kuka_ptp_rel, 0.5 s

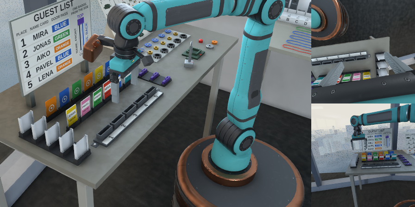R joints -57 -4 95 0 88 57, 362 471 1041, 0 0 -100, 0 100 0, 110. Camera -102 1331 1666, 32 -76 -57, -91 -42 6

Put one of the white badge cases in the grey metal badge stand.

PTP_REL {A1 0.24, A2 0.67, A3 0.03, A4 -0.01, A5 -0.55, A6 -10.21}
GRIP(42.6)
